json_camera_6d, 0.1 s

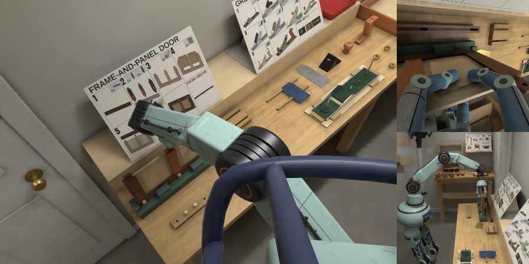R -36 27 1012, 38 25 89, 89 -34 -29, 17, tips 0 -16 146, 14 9 147, -14 8 148. Base. Camera 1890, -10 -56 -82
{"arm": {"position": [-0.036, 0.027, 1.012], "rotation": [-0.231, -0.907, 0.352, 0.894, -0.341, -0.292], "gripper": 0.017, "thumb": [0.000, -0.016, 0.146], "index": [0.014, 0.009, 0.147], "middle": [-0.014, 0.008, 0.148]}, "base": [0.000, 0.000, 0.000]}

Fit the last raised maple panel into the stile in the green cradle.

{"arm": {"position": [-0.036, 0.027, 1.012], "rotation": [-0.232, -0.907, 0.352, 0.894, -0.341, -0.291], "gripper": 0.002, "thumb": [0.000, -0.017, 0.146], "index": [0.015, 0.009, 0.147], "middle": [-0.008, 0.005, 0.145]}, "base": [0.000, 0.000, 0.000]}
